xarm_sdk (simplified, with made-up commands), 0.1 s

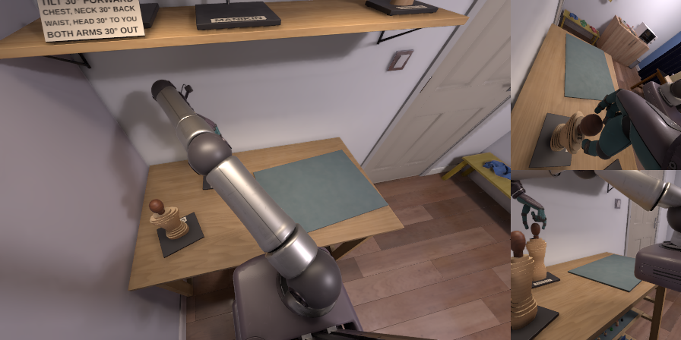R 620 201 267, 1 0 -100, -43 -90 -1, 35, tips 16 13 124, 15 81 126, 6 44 74, -10 39 64, -21 39 59. Base. Camera 17 140 805, 60 -13 -79, -21 -98 0
arm.set_servo_cartesian([619.7, 200.5, 266.6, -179.6, -0.5, -25.2])
arm.set_gripper_position(309)
arm.move_thumb(15.5, 12.7, 124.2)
arm.move_index(15.3, 81.4, 125.5)
arm.move_middle(6.1, 43.6, 73.9)
arm.move_ring(-10.0, 39.5, 64.4)
arm.move_little(-21.3, 39.0, 58.8)
base.move(0.0, 0.0, 0.0)

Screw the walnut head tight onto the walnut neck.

arm.set_servo_cartesian([620.8, 199.4, 269.2, -180.2, -0.2, -6.0])
arm.set_gripper_position(313)
arm.move_thumb(15.7, 12.9, 124.2)
arm.move_index(15.3, 81.3, 125.5)
arm.move_middle(6.1, 43.7, 74.1)
arm.move_ring(-10.0, 40.0, 65.6)
arm.move_little(-20.9, 39.1, 59.0)
base.move(-0.1, -0.2, 0.0)
